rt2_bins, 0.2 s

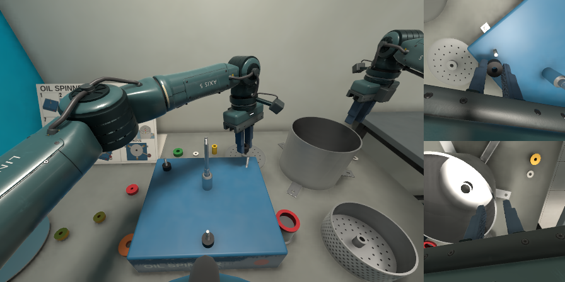R 573 -473 203, 0 0 -100, 22 -98 0, 30. L 498 -112 163, -13 -11 -99, -64 77 0, 24. Base. Head -2 38. Camera 115 -3 484, 79 -3 -62, -3 -100 0

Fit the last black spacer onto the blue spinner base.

0 128 128 128 128 128 128 185 124 125 126 128 128 128 217 128 128 128 128 128
